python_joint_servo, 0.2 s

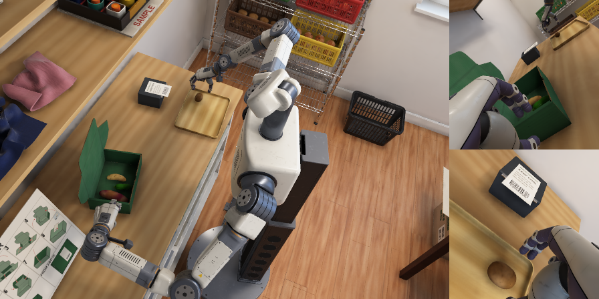R joints 45 111 -96 104 136 -4 -43, 298 -604 927, -1 0 -100, 99 -11 -1, 63, tips 15 7 124, 23 85 125, 6 86 126, -10 40 66, -22 39 60. L joints 35 41 -32 82 109 -77 -76, 529 175 981, 1 -44 -90, 0 90 -44, 34, tips 15 -22 124, 23 -71 125, 6 -72 126, -10 -40 66, -21 -39 59. Torso joints 795. Base. Camera 275 860 2366, -7 -61 -79, -98 -9 15
right.servo_j([0.791, 1.935, -1.678, 1.812, 2.369, -0.078, -0.754])
right.gripper.move(0.063)
right.move_thumb(0.015, 0.007, 0.124)
right.move_index(0.023, 0.085, 0.125)
right.move_middle(0.006, 0.086, 0.126)
right.move_ring(-0.010, 0.040, 0.066)
right.move_little(-0.022, 0.039, 0.060)
left.servo_j([0.605, 0.708, -0.556, 1.432, 1.911, -1.338, -1.322])
left.gripper.move(0.034)
left.move_thumb(0.015, -0.022, 0.124)
left.move_index(0.023, -0.071, 0.125)
left.move_middle(0.006, -0.072, 0.126)
left.move_ring(-0.010, -0.040, 0.066)
left.move_little(-0.021, -0.039, 0.059)
torso.move(0.795)
base.move(0.000, 0.000, 0.000)

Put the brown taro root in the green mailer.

right.servo_j([0.656, 1.857, -1.635, 1.802, 2.385, 0.062, -0.697])
right.gripper.move(0.064)
right.move_index(0.023, 0.086, 0.125)
right.move_little(-0.021, 0.039, 0.059)
left.servo_j([0.604, 0.709, -0.556, 1.434, 1.911, -1.338, -1.320])
left.move_middle(0.006, -0.071, 0.125)
left.move_ring(-0.010, -0.040, 0.067)
left.move_little(-0.021, -0.039, 0.060)
